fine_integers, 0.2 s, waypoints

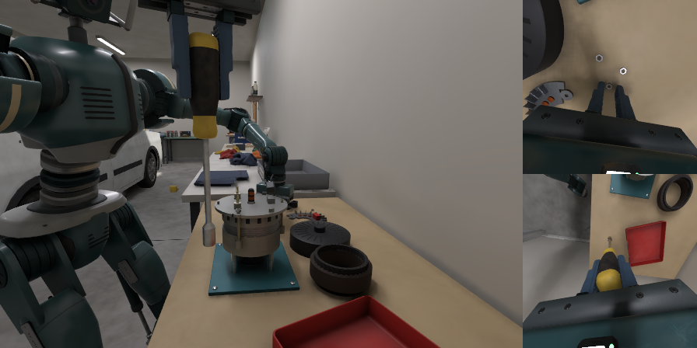R 469 -261 364, -1 1 -100, 75 66 0, 29. L 447 251 21, -1 1 -100, -98 18 1, 20. Base. Camera 595 -518 327, -24 95 -19, 97 24 0
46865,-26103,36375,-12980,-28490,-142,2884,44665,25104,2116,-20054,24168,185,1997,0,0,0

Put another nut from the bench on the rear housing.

46882,-26121,36461,-12993,-28487,-158,0,44734,25047,1316,-20043,24155,51,1997,2,0,-1
